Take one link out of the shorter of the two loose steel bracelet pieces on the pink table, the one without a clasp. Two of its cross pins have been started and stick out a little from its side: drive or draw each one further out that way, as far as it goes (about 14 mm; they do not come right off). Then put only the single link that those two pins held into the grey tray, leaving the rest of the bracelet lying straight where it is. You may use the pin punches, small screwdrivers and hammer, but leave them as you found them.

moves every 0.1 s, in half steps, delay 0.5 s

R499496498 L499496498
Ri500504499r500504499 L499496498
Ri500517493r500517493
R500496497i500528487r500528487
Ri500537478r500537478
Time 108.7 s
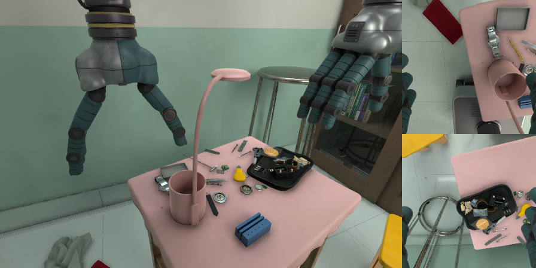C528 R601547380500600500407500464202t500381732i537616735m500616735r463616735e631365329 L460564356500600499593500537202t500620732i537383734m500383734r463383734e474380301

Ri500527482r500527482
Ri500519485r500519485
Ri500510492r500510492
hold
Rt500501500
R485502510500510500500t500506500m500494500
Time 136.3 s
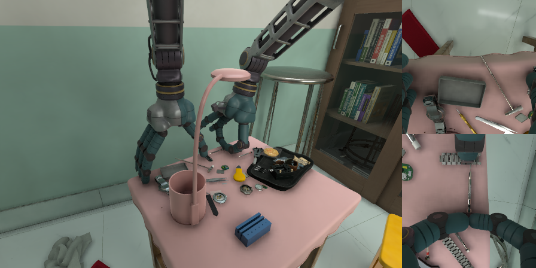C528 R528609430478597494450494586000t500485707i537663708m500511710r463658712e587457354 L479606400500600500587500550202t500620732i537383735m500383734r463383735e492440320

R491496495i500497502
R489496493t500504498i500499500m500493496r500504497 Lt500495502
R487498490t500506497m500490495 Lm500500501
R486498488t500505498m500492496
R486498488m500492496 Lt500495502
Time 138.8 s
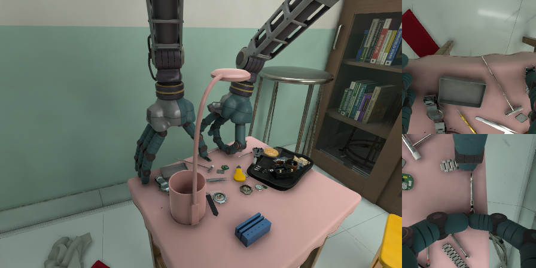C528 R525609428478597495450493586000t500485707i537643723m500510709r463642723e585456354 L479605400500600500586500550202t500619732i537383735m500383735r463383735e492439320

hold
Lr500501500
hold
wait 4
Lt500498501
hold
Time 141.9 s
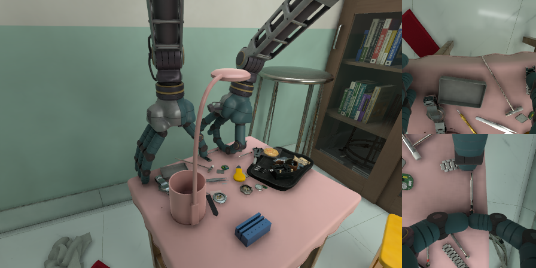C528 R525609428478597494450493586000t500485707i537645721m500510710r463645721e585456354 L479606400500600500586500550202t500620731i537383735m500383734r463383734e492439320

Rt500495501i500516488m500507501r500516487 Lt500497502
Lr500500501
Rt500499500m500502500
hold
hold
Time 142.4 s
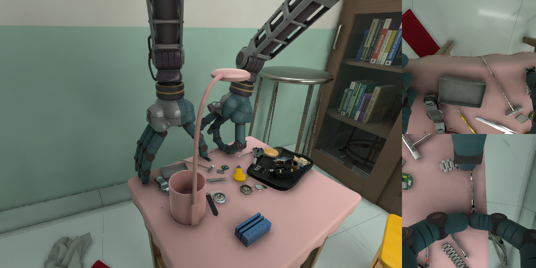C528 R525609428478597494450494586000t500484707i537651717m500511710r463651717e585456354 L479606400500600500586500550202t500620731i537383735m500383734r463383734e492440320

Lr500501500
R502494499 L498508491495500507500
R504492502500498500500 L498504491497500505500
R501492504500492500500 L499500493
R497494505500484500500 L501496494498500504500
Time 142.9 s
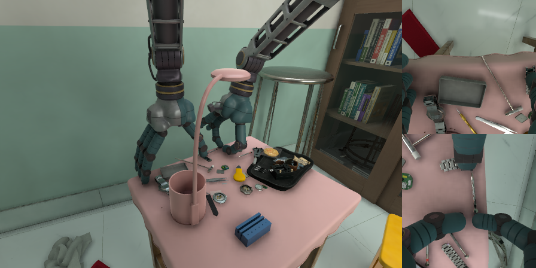C528 R525609428478597494450494586009t500480708i537664707m500517711r463664706e585456354 L479605400500600500586500550202t500620732i537383735m500383734r463383735e492439320

R495496507500482500500 L499494496498500501500
R493496508500482500500 L496490495t500498500r500500499
R491496508500480500500 L496482495495500507500
R492496506502482499500 L497474497493500513500
R497496503502490499500 L499470498491500517500t500502499r500499500
L499470498491502517500
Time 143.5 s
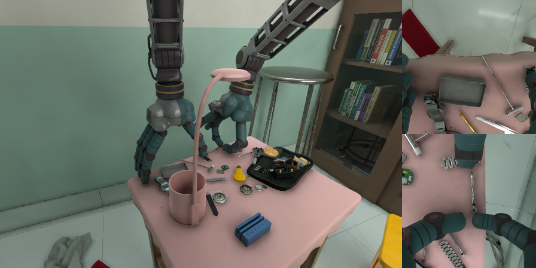C528 R525608430478597493444494583009t500480708i537664707m500517710r463664706e584459354 L479605400500600500586500550202t500619732i537383735m500383734r463384735e492438320

R501496494 L499480498492502512500t500502499
R501496494 L499492496497500505500
hold
L499498498t500501500
R499494493
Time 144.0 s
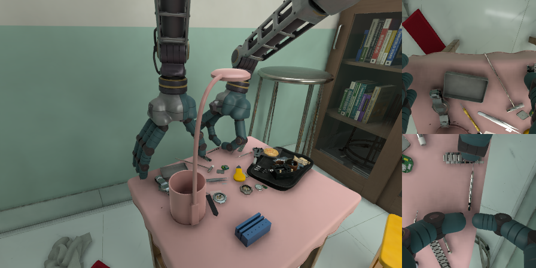C528 R523608432479597489432494573009t500480708i537664707m500517710r463664706e576471349 L478601399493600496586508551202t500617733i537383735m500383734r463384734e497437321

hold
R499494493
hold
R501494492 L497498497
R500496490 L495502497
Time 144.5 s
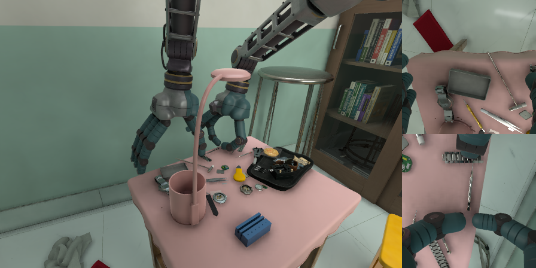C528 R523608432480597489432494573009t500480708i537664707m500517710r463664706e576471349 L478599399488599493586514550202t500619732i537383735m500383734r463383734e502438321

R497498490 L493506495
R494498489 L495512494
R493496488 L498514494
R493494488 L498514494
R493494488 L498518494
R494496489 L498524491
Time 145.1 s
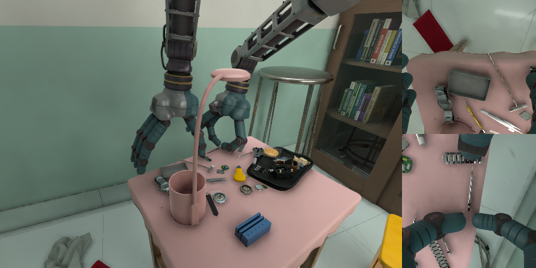C528 R523609432480597489432494573009t500480708i537664707m500517710r463664706e577471349 L478599399488599493586514550202t500620732i537383735m500383734r463383734e501438321

R495496491 L497528490t500499501
L498532488
L500536490t500498501
L498538488t500497501
L499538486
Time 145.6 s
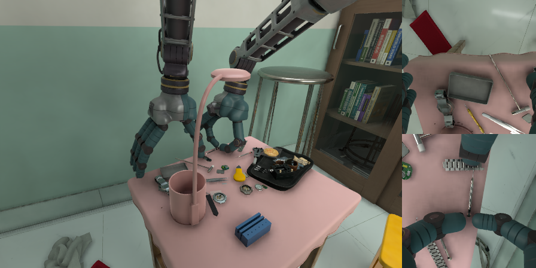C528 R521609430480597489432494573009t500480708i537664707m500517710r463664706e577469350 L477602399491599495586511549202t500620731i537383735m500383734r463383734e499440321

L499536486t500496502
Lt500495502
hold
Lt500495502
Rt500505500m500495500 Lt500495502
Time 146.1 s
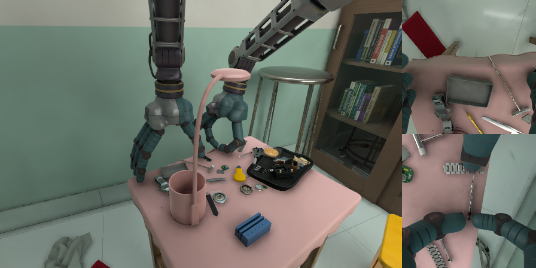C528 R520609429480597489432494573009t500480708i537664707m500517710r463664706e577468350 L476605399496600499587504549202t500622731i537383735m500383734r463383734e493439320

hold
Rt500505500m500495500
Rt500504500m500495500 Lt500495503
Rt500504500
Rt500501498m500495497r500499501 Lt500494503
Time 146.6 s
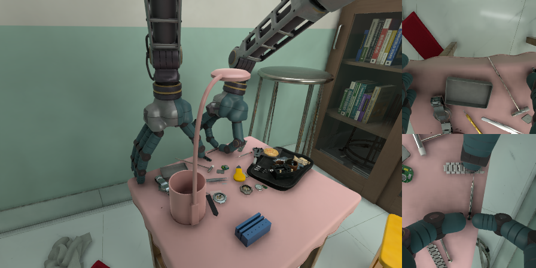C528 R521609429480597489432494573009t500480708i537664707m500517710r463664706e577468350 L476605399498600500587502549202t500621731i537383735m500383734r463383734e492439320

Rt500508494i500496504m500485490r500494506
Rt500514490i500491508m500476483r500490508
Rt500516489i500488510m500474482r500490508 L497532484
Rt500517489i500489509m500473482r500490508
R497496500i500489508r500490507
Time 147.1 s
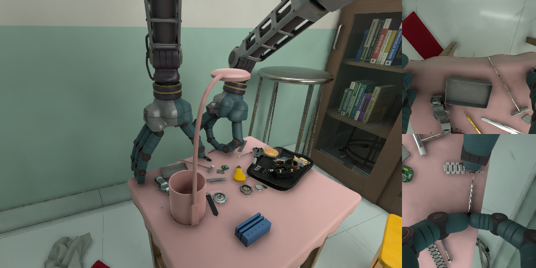C528 R521609429480597489432494573000t500485708i537664707m500512712r463664706e577468350 L476605399498600500587502549202t500620732i537383735m500383734r463383734e492439320

R497494503i500491506r500489507 Lt500494502
R495494504i500493505m500472481r500489507
R495494504i500492505r500489507
R494496499i500493504r500489506
Ri500496502r500489506
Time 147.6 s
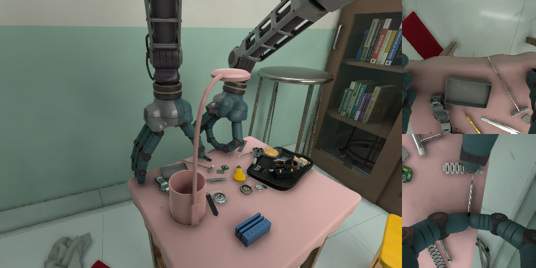C528 R520609430480597489432494573000t500486708i537651718m500511710r463652717e577468350 L477605399498600500587501549202t500620732i537383735m500383734r463383734e492439320

Ri500496502r500490505
R502496496i500494503r500492504
hold
Ri500495502r500497501
Ri500495502 Lt500493503
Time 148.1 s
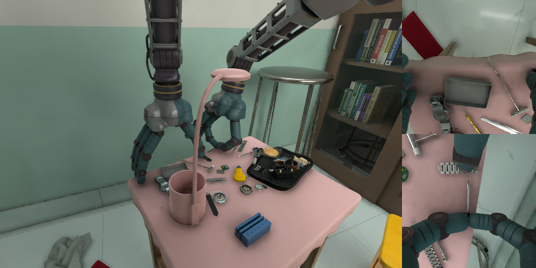C528 R519608431480597489432494573000t500486708i537638726m500511711r463634728e573474347 L477605399498600500587501549202t500620732i537383735m500383734r463383734e492439320

R503494495
Ri500495502
hold
hold
R499498496
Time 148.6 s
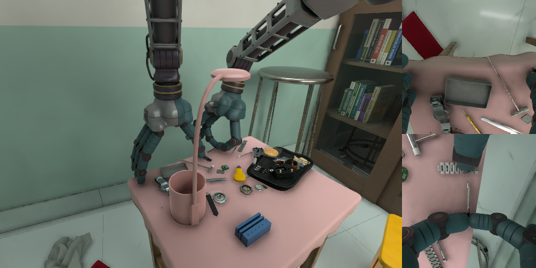C528 R519608431480597489432494573000t500486708i537631730m500511711r463624732e573474347 L477605399498600500587501549202t500620731i537383735m500383734r463383734e492439320

R499500496
R499500496
Lt500493504
hold
hold
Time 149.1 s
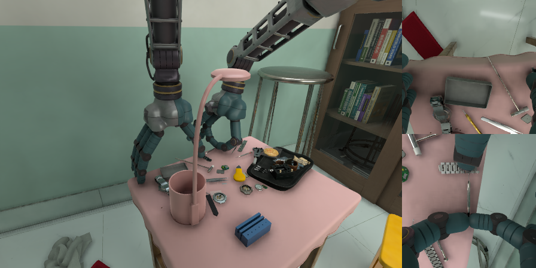C528 R519608431480597489432494573000t500486708i537625732m500511711r463624732e574472348 L477605399498600500587501549202t500620731i537383735m500383734r463383734e492439320

Lt500493503
Rt500509495m500486492
Rt500499500m500499500 Lt500493502
Rm500501500
Rt500498500m500502500
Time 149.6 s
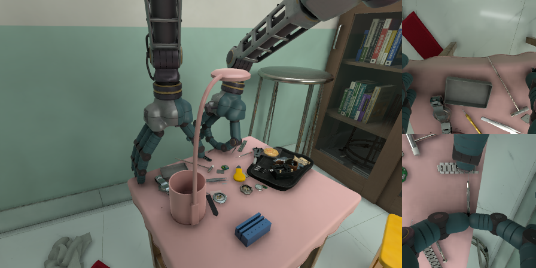C528 R519609431480597489432494573000t500486708i537625732m500511710r463624732e572475347 L477605399498600500587501549202t500619733i537383735m500383734r463383734e492439320

Rt500498500m500502500
Rt500497500m500503500
Rt500496500i500516492m500505500r500517492
Ri500525486r500526485
Ri500526485r500530481
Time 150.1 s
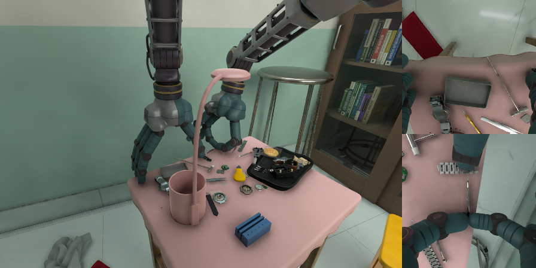C528 R519609431480597489432494573000t500485708i537625732m500511711r463624732e572474347 L477605399498600500587501549202t500619732i537383735m500383734r463383734e492439320

Ri500521485r500521485
Ri500514488r500514489 Lt500494502
Ri500510492r500508493
Ri500506495r500505496
Rr500503498 Lt500493503
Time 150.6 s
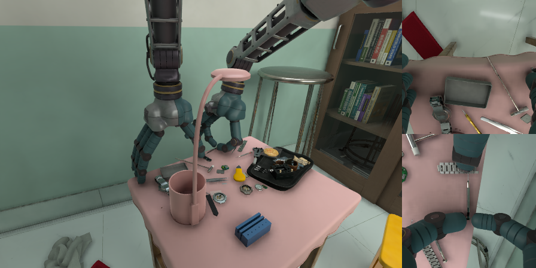C528 R519609431480597489432494573008t500481708i537644722m500517711r463643722e572474347 L477605399498600500587501549202t500619732i537383735m500383734r463383734e492439320

Ri500501499r500502499
hold
hold
Re503516495
hold
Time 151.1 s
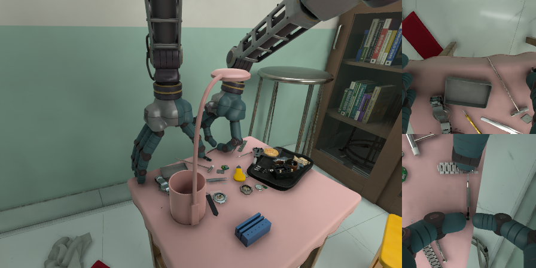C528 R519609431480597489432494573009t500480708i537664707m500517711r463663707e572474347 L477605399498600500587501549202t500620731i537383735m500383734r463383734e492439320

R502498496
Re498518491
R499496496
Re502516493
Re503512495 Lt500492504
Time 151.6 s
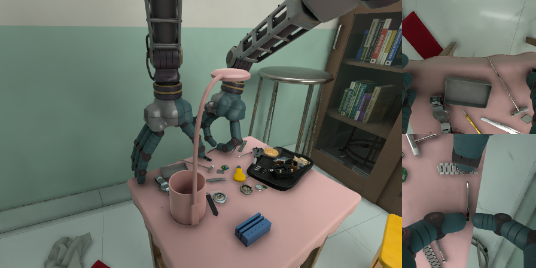C528 R519609431479597489432494573009t500480708i537664706m500517711r463664707e573475347 L477605399498600500587501549202t500620731i537383735m500383734r463383734e492439320

Re499514493
R507496502e468526477
R516496507e432540460
R517496502502500499500e433538464
R509500492502500499500e465520479
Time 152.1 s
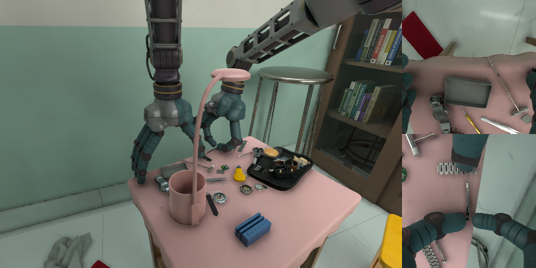C528 R519609431480597489432494573009t500480708i537664706m500517711r463664707e574477347 L477605399498600500587501549202t500620731i537383735m500383734r463383734e492439320

Re491506495
R501494494
Lt500493502
hold
hold
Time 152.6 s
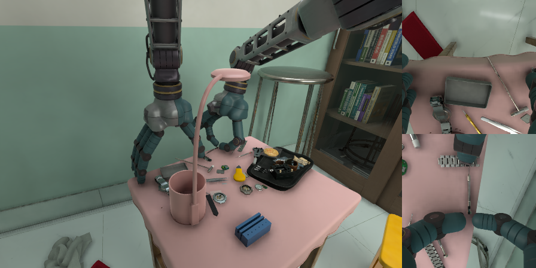C528 R522609433479597489432493573009t500480708i537664706m500517711r463664707e566483342 L477605399498600500587501549202t500619732i537383735m500383734r463383734e492439320

hold
R501496494t500504500m500495500
Rt500505500m500494500
Rt500505500
Rt500504500m500495499
Rt500504500
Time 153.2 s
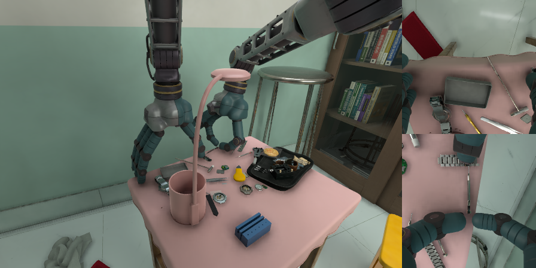C528 R521609433479597490432493573009t500480708i537664706m500517711r463664707e563485340 L477605399498600500587501549202t500620732i537383735m500383734r463383734e492439320

Rt500501498i500498502m500495497r500499501
Rt500501498i500495505r500497503
Rt500502498i500493506m500494497r500496503 Lt500492504
Ri500495504r500496503
Ri500498501r500497502
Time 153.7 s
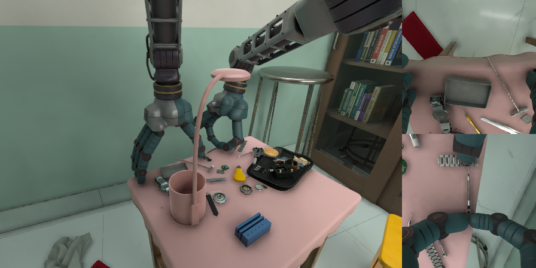C528 R521609433479597490432493573000t500485708i537664706m500512711r463664707e563485340 L477605399498600500587501549202t500620731i537383735m500383734r463383734e492439320

Ri500497502r500495504
R498498494e531486519
R497498493e556474532 Lt500492503
R494498489e551476528
R490498488e525490516
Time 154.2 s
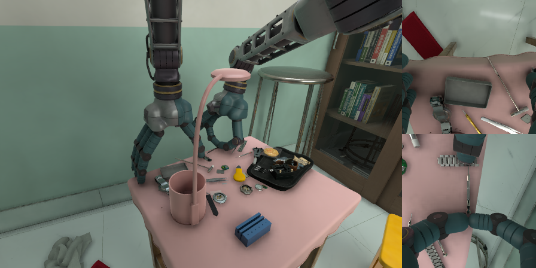C528 R521609433479597490432493573000t500485707i537657712m500511711r463659711e563485340 L477605399498600500587501549202t500620732i537383735m500383734r463383734e492439320

R489498486e513496510
R489498486e515498509
Re508504504
hold
Lt500493502
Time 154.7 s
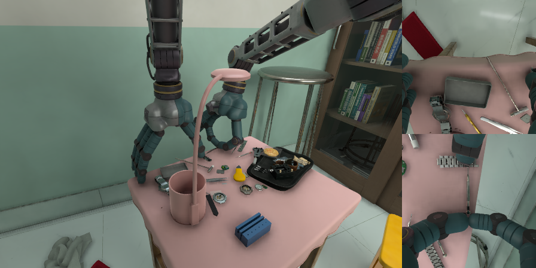C528 R521609433480597490432494573000t500485707i537655714m500511710r463655714e571480344 L477605399498600500587502549202t500619732i537383735m500383734r463383734e492439320

hold
R498502491
hold
R499502493t500501499m500498499
R501502494t500499500m500500501
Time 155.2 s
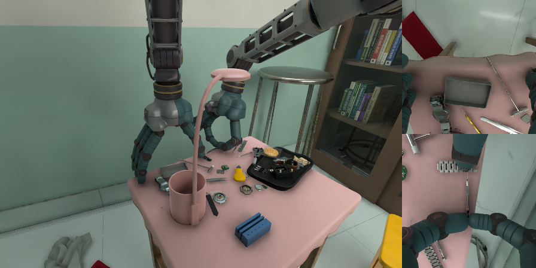C528 R519608432480597490432494573000t500485707i537655714m500510710r463655714e576477347 L477605399498600500587501549202t500619732i537383735m500383734r463383734e492439320

R502502496m500501500
Rt500498500m500502500 Lt500492504
Rt500497500m500503500
Rt500496500m500504500
R501496494i500503497m500505500r500503497
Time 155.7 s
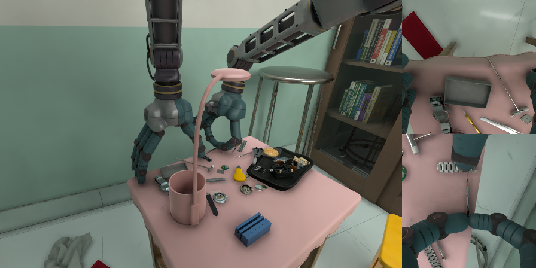C528 R519608432479597490432493573000t500485707i537655714m500511710r463655714e578477347 L477605399498600500587502549202t500620731i537383735m500383734r463383734e492439320

R503496497i500506495r500506495
R511496501i500507494r500507494e448528477
R510496500i500506495r500506495e451530478
Rt500500501i500504497r500504497e476516489
hold
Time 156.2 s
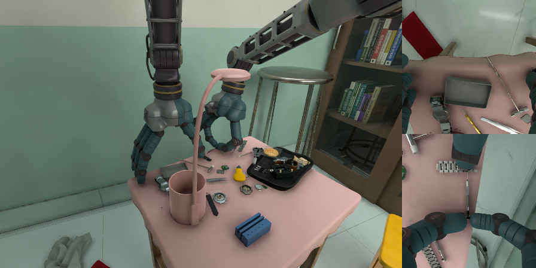C528 R519609432479597490432493573005t500481707i537655714m500515711r463655714e576478346 L477605399498600500587501549202t500620732i537383735m500383734r463383734e492439320

hold
hold
hold
R502496493
R501494492500500500500
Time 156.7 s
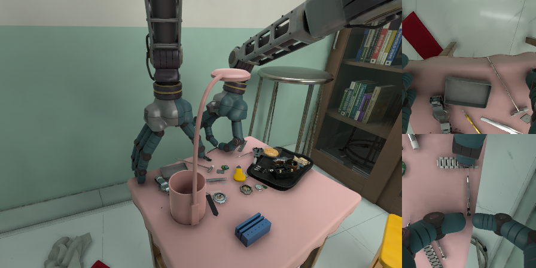C528 R521609432479597489432493573009t500480707i537664707m500517711r463664707e570482343 L477605399498600500587501549202t500619732i537383735m500383734r463383734e492439320

Re507498505
hold
R502494493500500500500
R501496492
Rt500501500m500499500 Lt500492502
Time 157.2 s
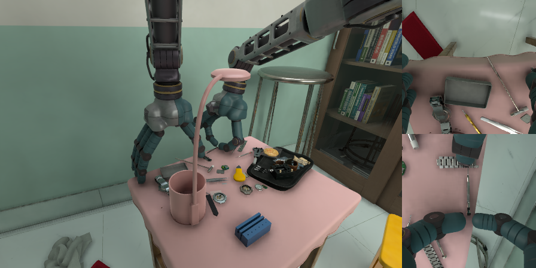C528 R521609432480597489432494573009t500480708i537664707m500517711r463664707e570481343 L477605399498600500587501549202t500619732i537383735m500383734r463383734e492439320

Rt500505500m500495500
hold
Rt500505500m500495500
Rt500504500m500495500
Rt500499500m500499500 Lt500492504
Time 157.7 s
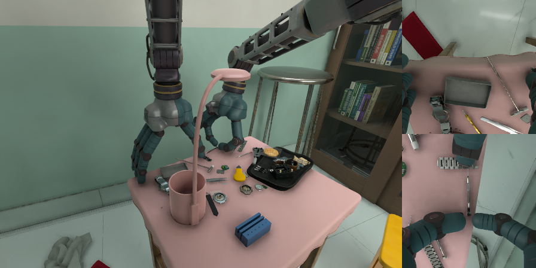C528 R521609432480597489432494573009t500480708i537664707m500517711r463664707e571481344 L477605399498600500587501549202t500619732i537383735m500383734r463383734e492439320

Rt500505496i500495504m500489493r500497502
Rt500512491i500490508m500479485r500493506
Rt500517488i500490508m500473481r500490508
Ri500490508m500474483r500490508
Rt500518488i500490507m500473483r500490508e505498503
